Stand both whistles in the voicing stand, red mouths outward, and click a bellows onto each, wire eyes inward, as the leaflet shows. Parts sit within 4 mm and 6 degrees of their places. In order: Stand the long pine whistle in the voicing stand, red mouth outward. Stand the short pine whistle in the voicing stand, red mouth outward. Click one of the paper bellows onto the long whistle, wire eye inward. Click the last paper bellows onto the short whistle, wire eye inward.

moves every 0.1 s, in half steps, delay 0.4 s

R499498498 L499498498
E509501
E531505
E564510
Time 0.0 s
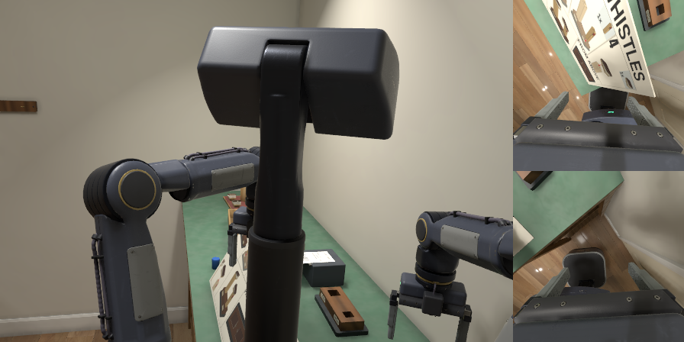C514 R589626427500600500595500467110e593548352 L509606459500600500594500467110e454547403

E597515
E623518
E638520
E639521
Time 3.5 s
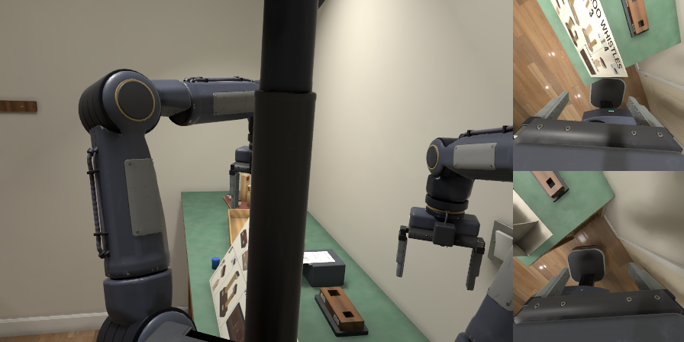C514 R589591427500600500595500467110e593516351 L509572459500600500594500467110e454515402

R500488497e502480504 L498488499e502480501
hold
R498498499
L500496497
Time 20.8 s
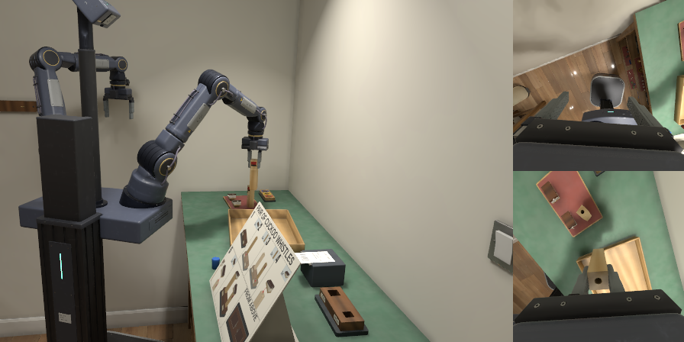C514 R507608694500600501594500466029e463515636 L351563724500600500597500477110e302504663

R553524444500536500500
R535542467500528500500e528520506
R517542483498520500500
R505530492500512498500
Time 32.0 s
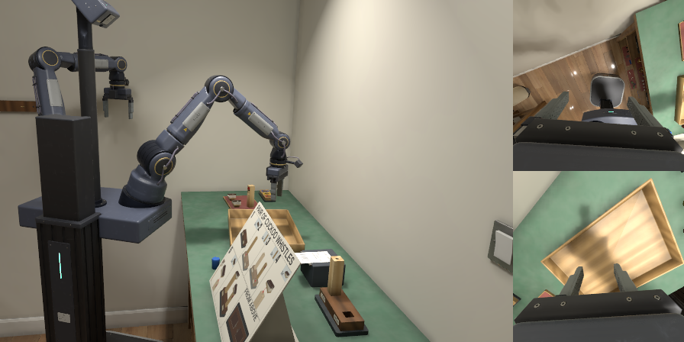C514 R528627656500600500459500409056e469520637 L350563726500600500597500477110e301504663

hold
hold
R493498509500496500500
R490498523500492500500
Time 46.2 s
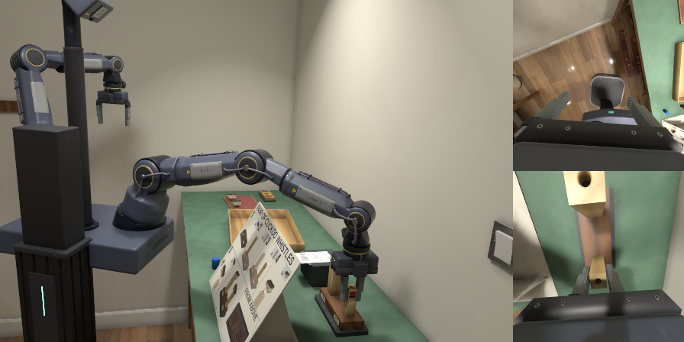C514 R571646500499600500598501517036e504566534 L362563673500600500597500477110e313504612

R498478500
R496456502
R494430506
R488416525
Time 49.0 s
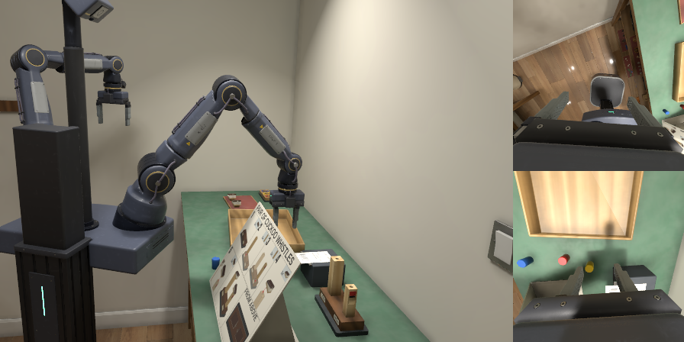C514 R533634592500600500598500522056e483519571 L362563674500600500597500477110e313504612

hold
R498498498 B503501500
B512506500
B524512499
B537518499
B546521499
B553525499
B555526499
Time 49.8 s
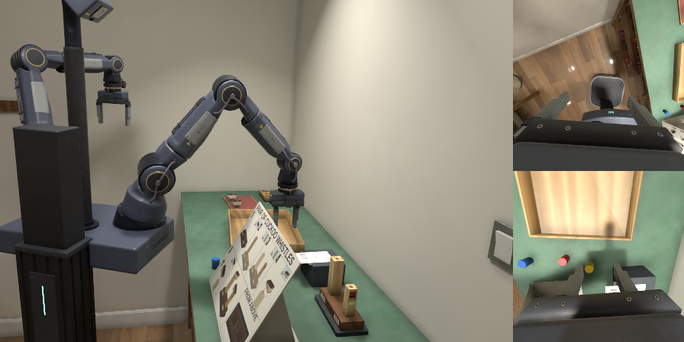C514 R533634593500600500598500522056e482519573 L362562675500600500597500477110e313504614

R498498498 B555527499
B551524499
B544521499
B534516499
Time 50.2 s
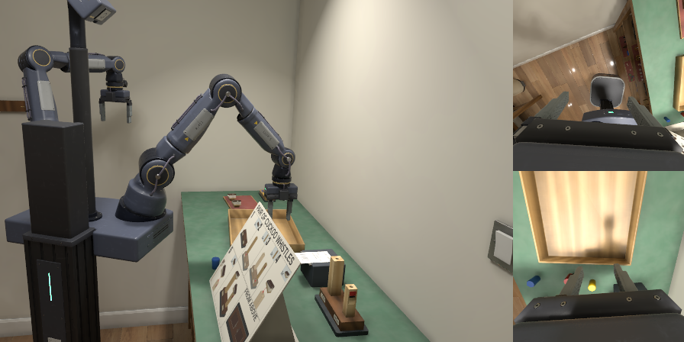C514 R529634613500600500598500521056e478519592 L357563696500600500597500477110e309504634

B521510500
B509504500
hold
hold
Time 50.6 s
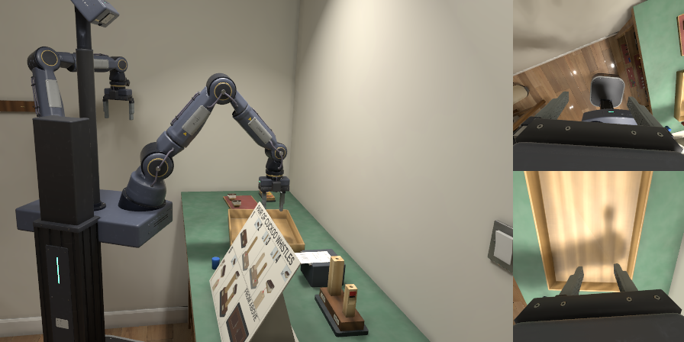C514 R524634636500600499598500521056e473519615 L352563720500600500597500477110e304504658

hold
hold
hold
hold
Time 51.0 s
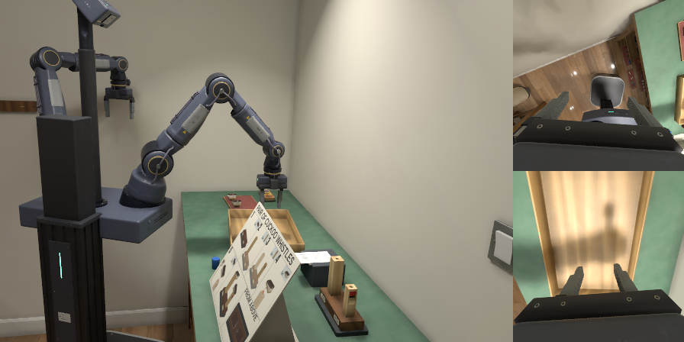C514 R522633641500600500598500521056e472519621 L351562724500600500597500476110e302504663

R498498500
R493500512
R486502527
R476504552
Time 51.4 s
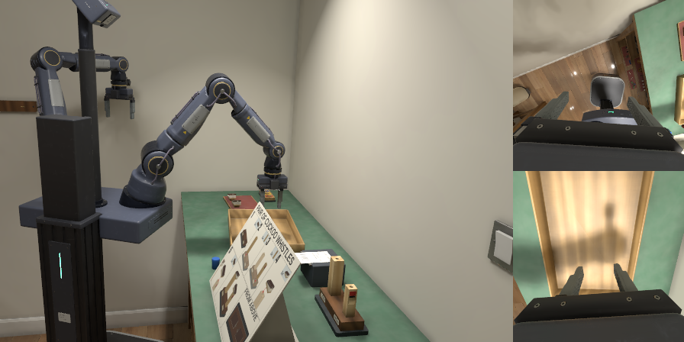C514 R523634642500600500598500521056e472519621 L352563725500600500597500477110e303504664

R466506576
R457508597500498500500
R452510611
R451510617500498500500
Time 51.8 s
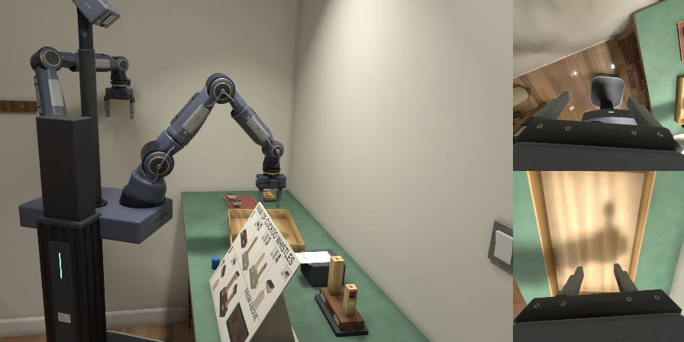C514 R521634646500600500598500521056e472519622 L352563725500600500597500477110e303504664

R451512619502496500500
R449512619
R452510617500496498500
R452510617
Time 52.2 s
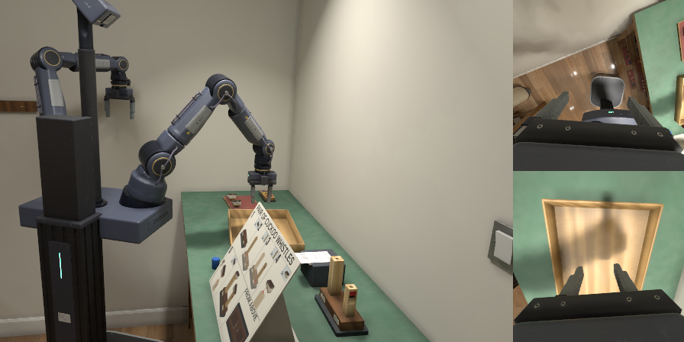C514 R512636667500600499598500522056e472520630 L352563725500600500597500477110e303504664

R449512619502498500500
R452512615502498500500
R452510615
R452512615502498500500
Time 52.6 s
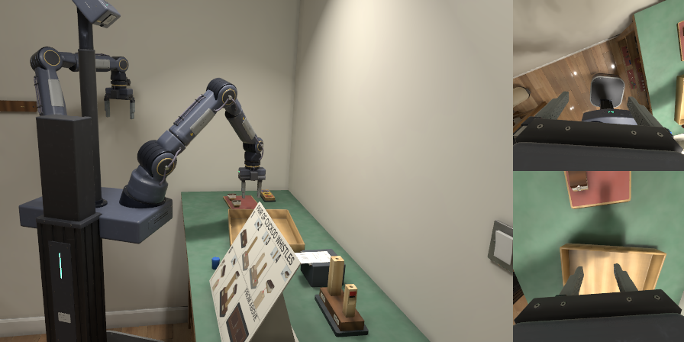C514 R500640696500600499597500525056e471526648 L351563725500600500597500477110e303504664

R456516605502498500500
R466526582
R478532553
R488528523
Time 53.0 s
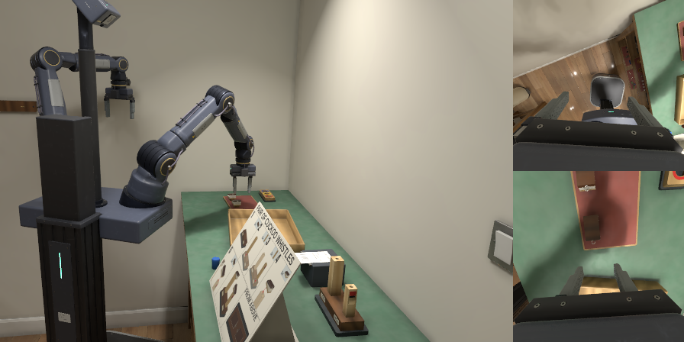C514 R491642718500600500597500526056e469532660 L351563725500600500597500477110e303504664

R496518506
R500510500
R500504498
hold
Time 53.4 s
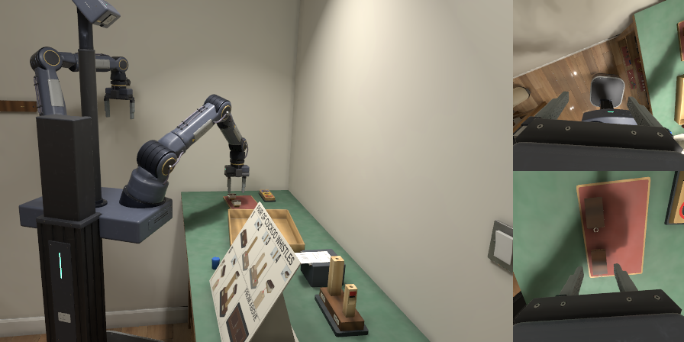C514 R484648733500600500596500526056e465541673 L351563725500600500597500476110e302504664

hold
hold
R500506498500498500500
R500516500
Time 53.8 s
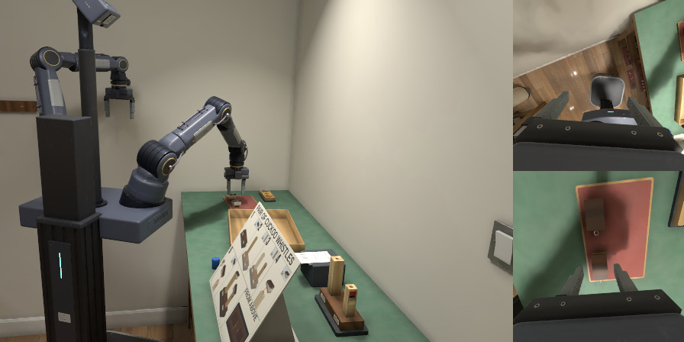C514 R484650734500600500596500526056e465543674 L351563725500600500597500476110e302504664

R500528500
R502536500
R502532498
R500524498
R498516498
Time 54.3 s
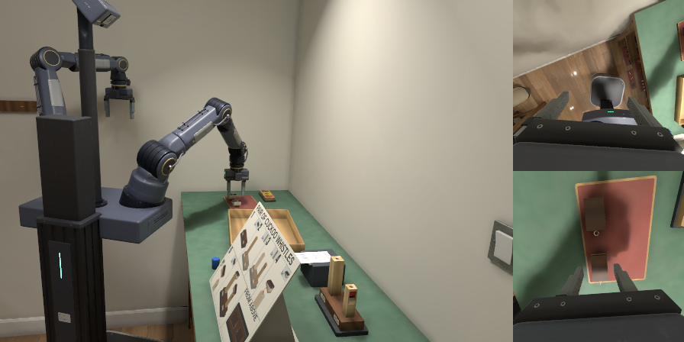C514 R484653734500600500596500527056e466545675 L351563725500600500597500477110e302504664

R498512500500500500471
R500506500
hold
R498500498
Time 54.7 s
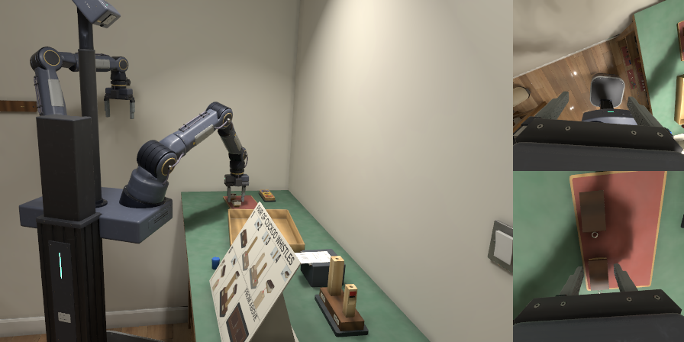C514 R485659734500600500596500527056e466549677 L351563725500600500597500477110e302504664

hold
hold
hold
hold
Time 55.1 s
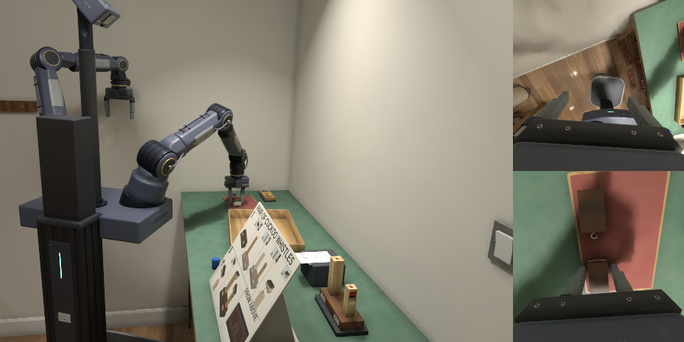C514 R485661734500600500596500527039e467551678 L351563725500600500597500477110e302504664

R498498498500500500490
R498496498
R498488498
R498474498
R500456498
R503442492
R512428469
R522426443
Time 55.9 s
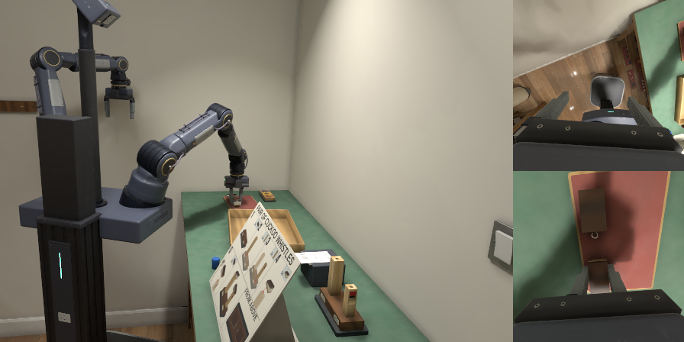C514 R485660734500600500596500527033e467550677 L351563725500600500597500477110e302504664

R536440414
R544462395498502500500
R548480385
R546490387500502500500
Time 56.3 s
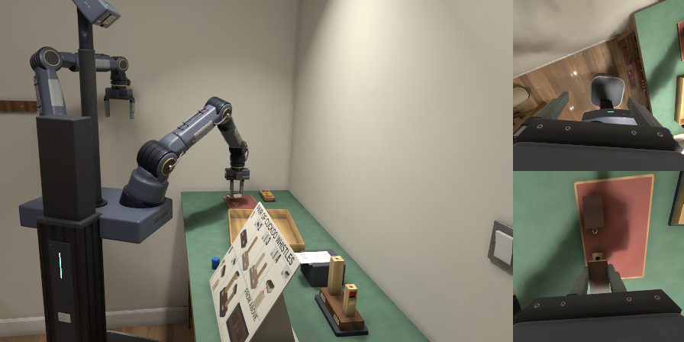C514 R486649732500600500596500527033e466542673 L351563725500600500597500477110e302504664

R548494385500504500500
R548494385
R549494383
R546494387500502500500
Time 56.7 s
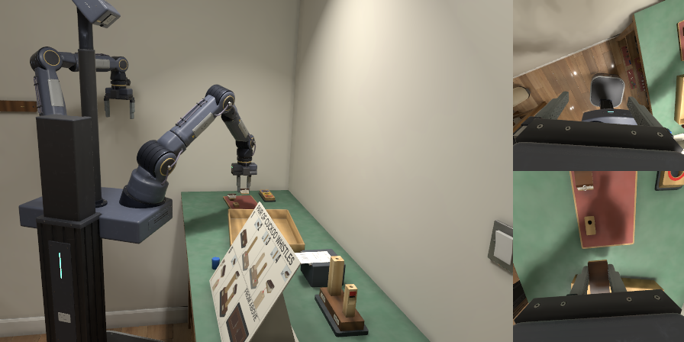C514 R496640708500600500596500526033e470528653 L351563725500600500597500476110e303504664

R546494385
R546494389498502500500
R542494397
R534496414500502500500
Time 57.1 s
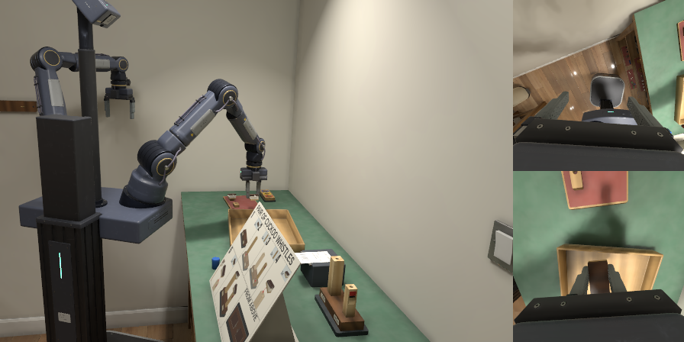C514 R506639687500600500597500525033e473525643 L351563725500600500597500477110e303504664

R524496440
R513496465
R505496482
R500498494
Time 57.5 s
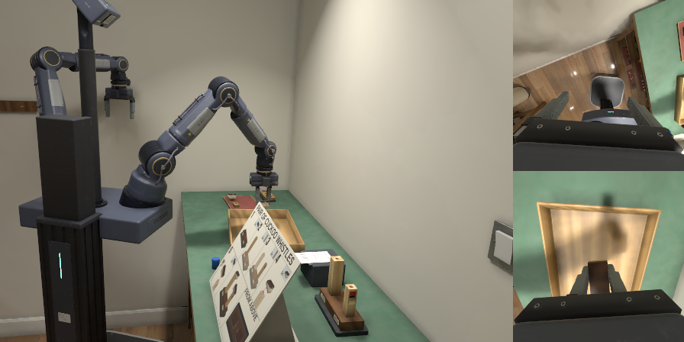C514 R516638664500600500597500524033e474522631 L352563725500600500597500477110e303504664

hold
hold
hold
hold
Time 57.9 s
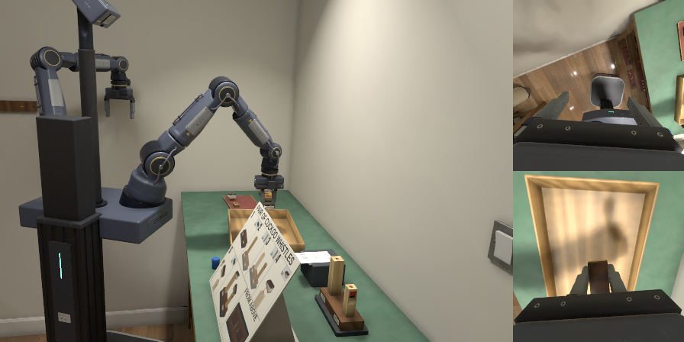C514 R520638655500600500597500523033e474522627 L352563725500600500597500477110e303504664

R496498500
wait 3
B497499500
B488495500
B475488501
B463482501
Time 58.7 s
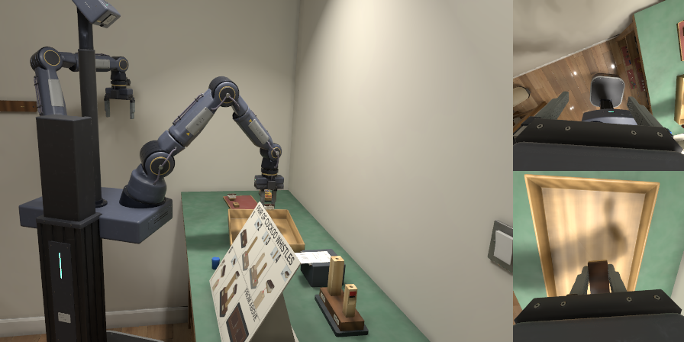C514 R520638655500600500597500523033e474522627 L352563725500600500597500476110e303504664

B453478501
B447476501
B445475501
B445475501
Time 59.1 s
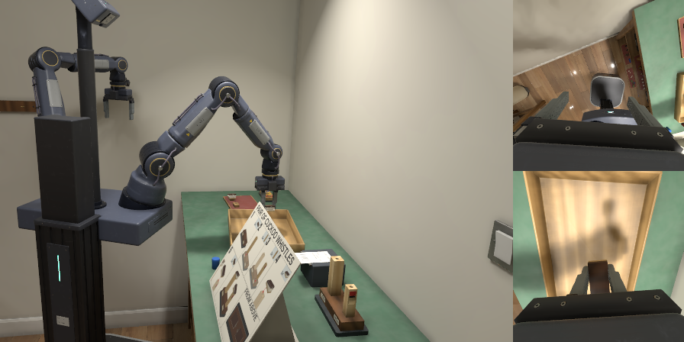C514 R521638649500600500597500523033e475522622 L352563718500600499597500477110e303504658

B450477501
B456480501
B466484500
B479490500
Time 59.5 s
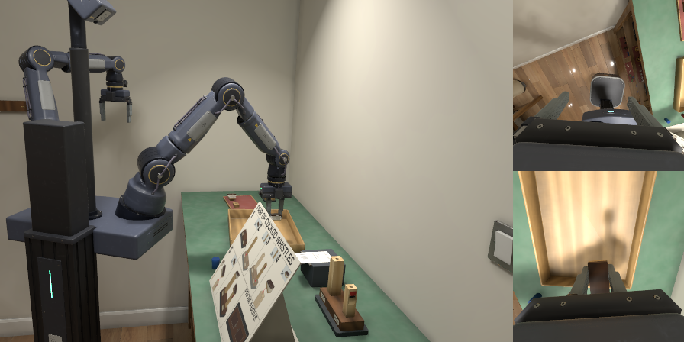C514 R526638624500600500597500523033e480522598 L357563693500600500597500477110e308504634

hold
hold
hold
hold
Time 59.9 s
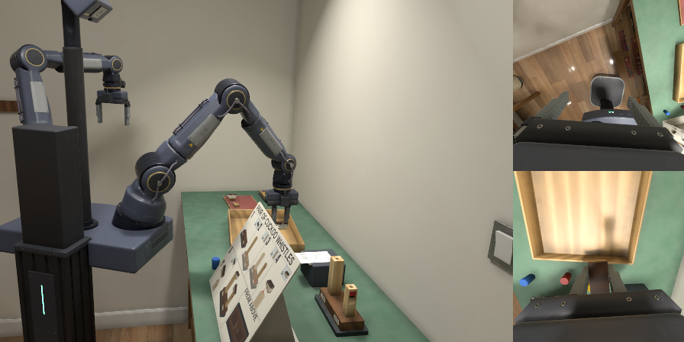C514 R530638604500600500597500523033e485522577 L361562673500600500597500477110e313504612

hold
hold
hold
R498498498
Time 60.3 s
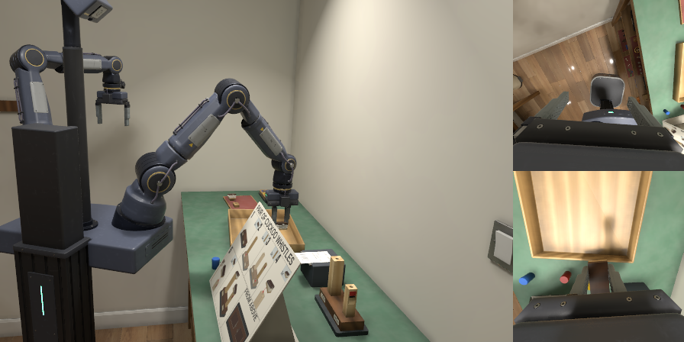C514 R530638605500600500597500524033e485522577 L361563674500600500597500477110e313504612

R503496488
R510492473
R520486451
R530480428500502500500
R539476407
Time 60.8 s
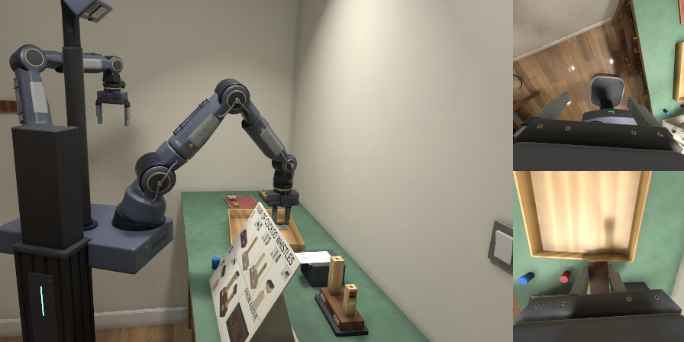C514 R530638605500600500597500524033e485522576 L361563674500600500597500477110e313504612

R542474395500502500500
R547472387500504498500
R547472387
R547472385500504500500
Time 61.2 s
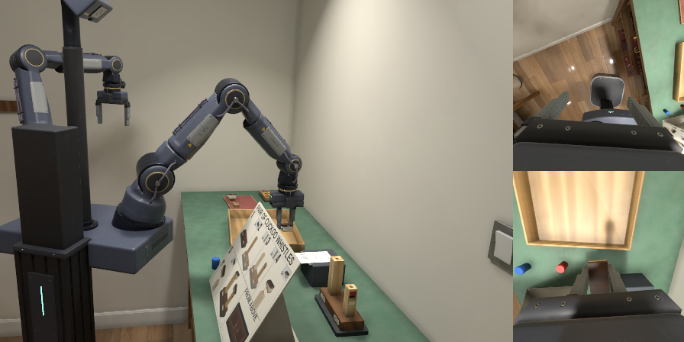C514 R535636595500600500597500523033e485521572 L361563674500600500597500477110e313504612

R547472387500504500500
R547472385
R547472391500502500500
R547472389500504500500
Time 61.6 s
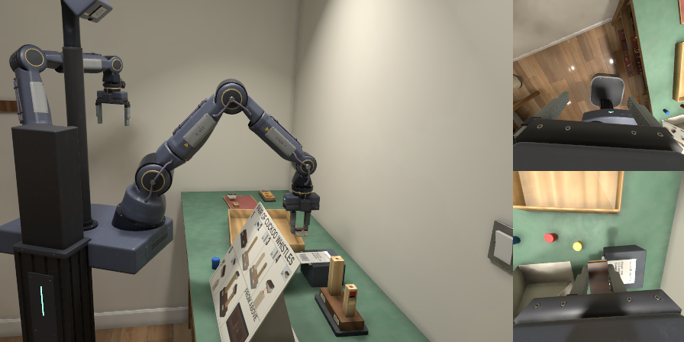C514 R546630570500600500598500521033e486522563 L361563674500600500597500477110e313504612

R544474393
R537482407
R530490424
R518504455
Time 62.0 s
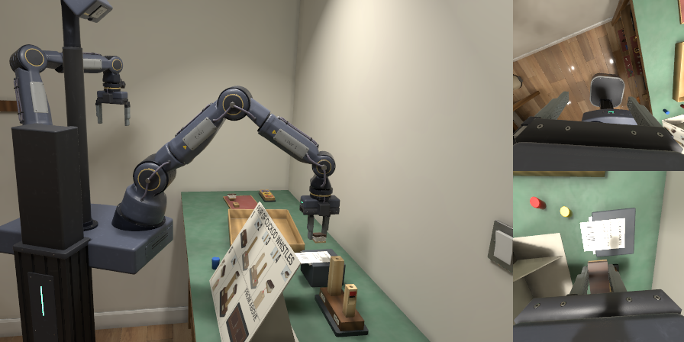C514 R558624546499600501598500518033e491528555 L361563674500600500597500477110e313504612

R508514479
R501516492498502498500
R498514498
R498508500500500500500
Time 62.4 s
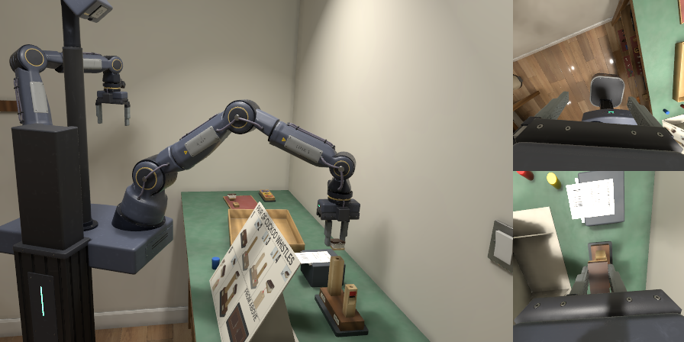C514 R565621529499600501598500518033e495535550 L361563673500600500597500477110e313504612

R498504500
hold
hold
hold
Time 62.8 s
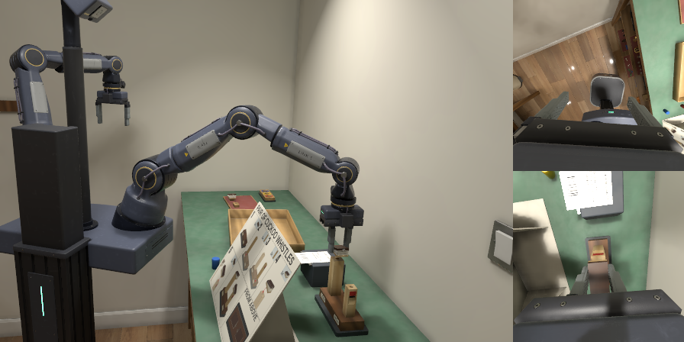C514 R566625526500600500599500517033e497538548 L361563674500600500597500477110e313504612

R498500500
R500504500
R500508500
R498508500
R498508498
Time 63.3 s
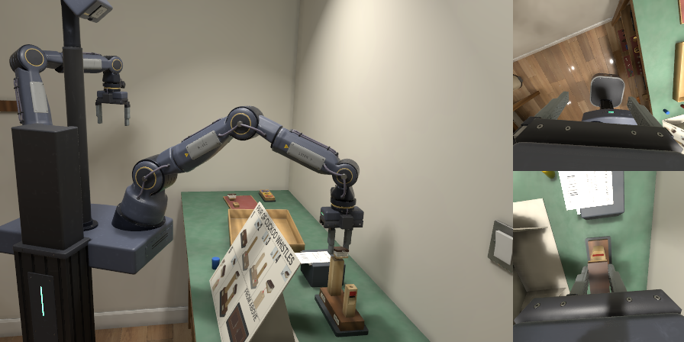C514 R566625526500600500599500517033e497538548 L361563674500600500597500477110e313504612

R498508498
R498508500
R496508500
R496508500
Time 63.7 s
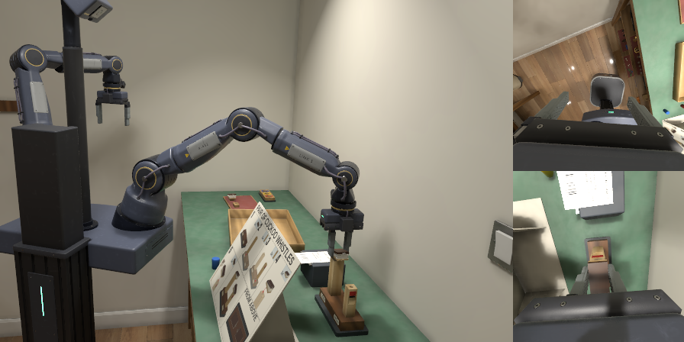C514 R567627526500600500599500517033e497539548 L361563674500600500597500477110e313504612

R498508498
R498508500
R498512500
R498514500
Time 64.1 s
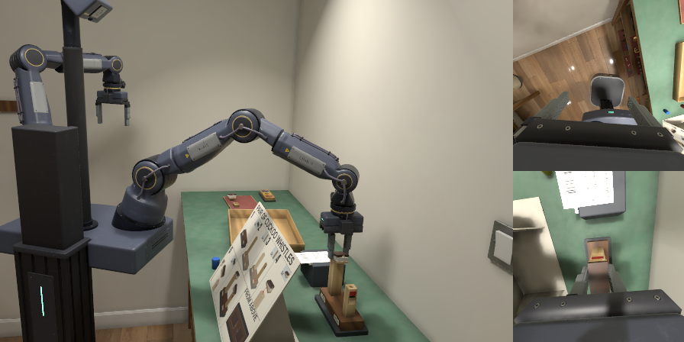C514 R567629526500600500599500517033e498540548 L361563674500600500597500477110e313504612

R498498498
hold
hold
hold
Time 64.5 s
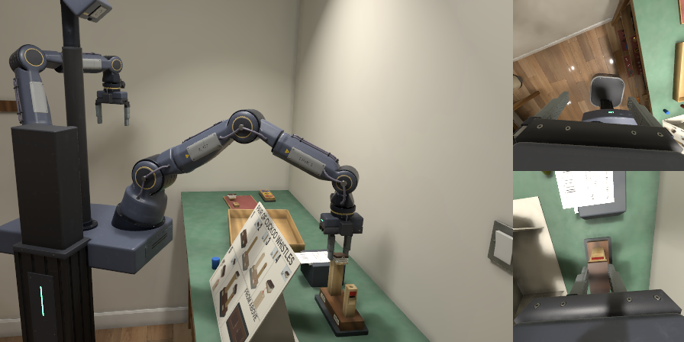C514 R567630526500600500599500517033e498540548 L361563674500600500597500477110e313504612

hold
hold
R498496500
R498492500
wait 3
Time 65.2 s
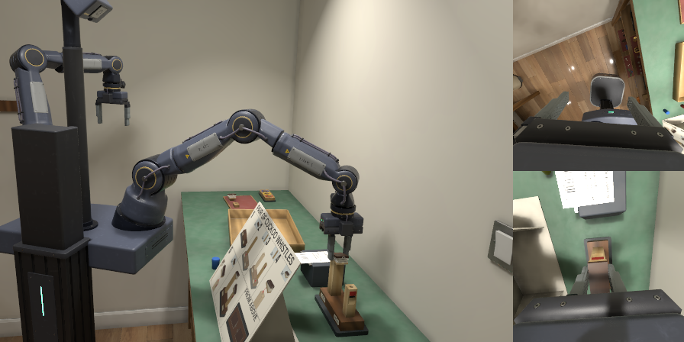C514 R567630526500600500599500517033e498540548 L361563674500600500597500477110e313504612

R498502500
R498506500500500498523
hold
R498502498
hold
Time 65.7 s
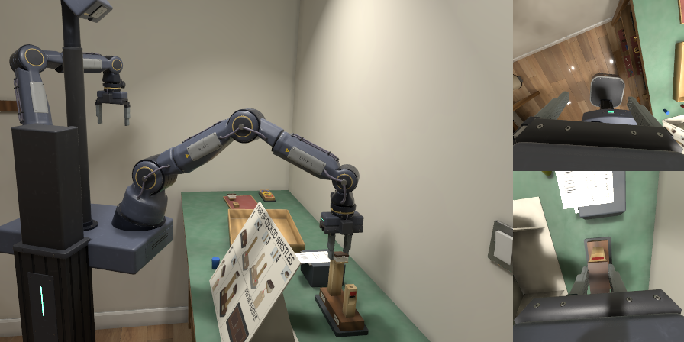C514 R567629526500600500599500517033e498540548 L361563674500600500597500477110e313504612

R498502498500500500500
hold
R496494500
R498482500
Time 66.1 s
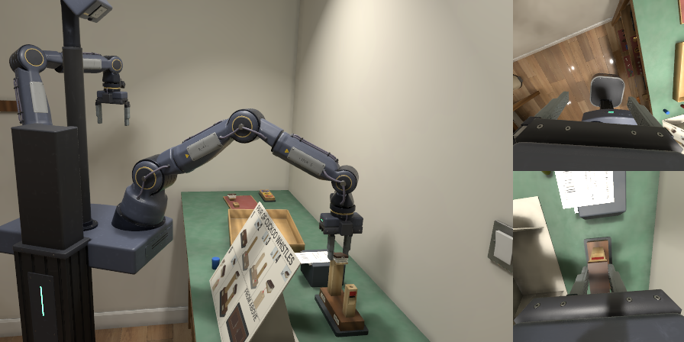C514 R567630526500600500599500517042e498540548 L361563674500600500597500477110e313504612

R498470502
R493460511
R486456527
R471466558
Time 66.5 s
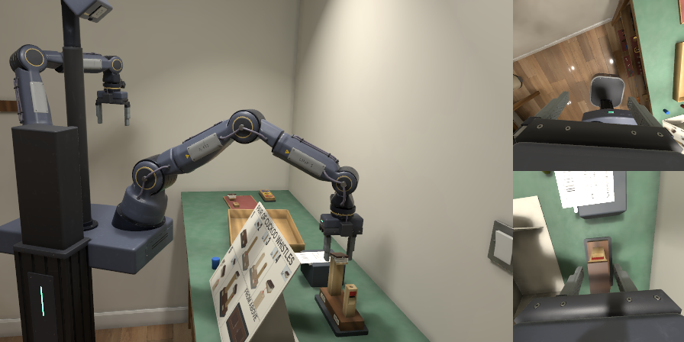C514 R567630526500600500599500517056e498540548 L361563674500600500597500477110e313504612

R459482589
R451494611500498500500
R449498616
R449498618
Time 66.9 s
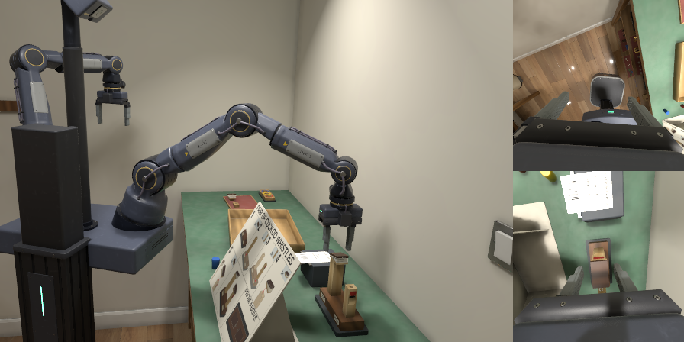C514 R565623529500600500599500517056e495535550 L361563673500600500597500477110e313504612

R447498618502498500500
R446498620502496500500
R446498620
R449496618500498500500
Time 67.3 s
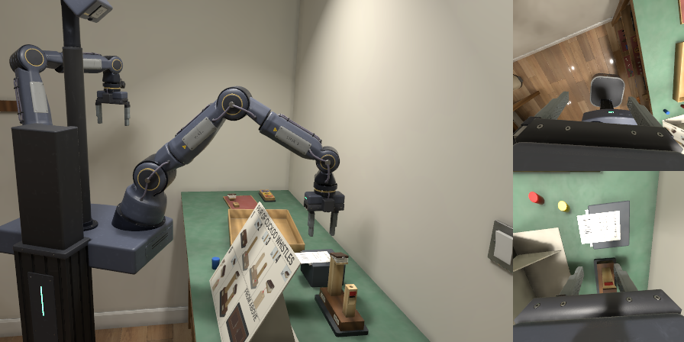C514 R556621551500600500598500518056e487524558 L361563674500600500597500477110e313504612

R447498616500498502500
R447498616500496502500
R449498614
R454498603
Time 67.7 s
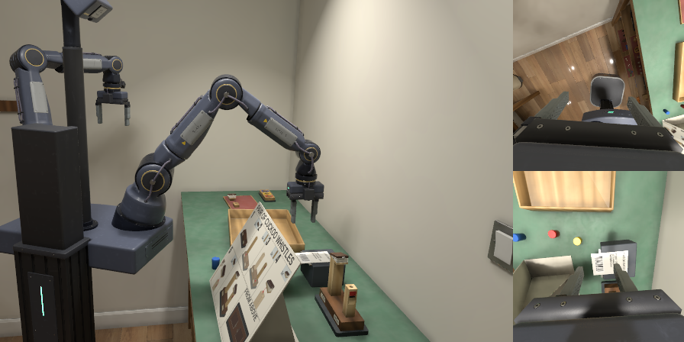C514 R543621580501600500598499520056e479517566 L361563674500600500597500477110e313504612

R459498587
R469498564502498500500
R481498537
R491498517
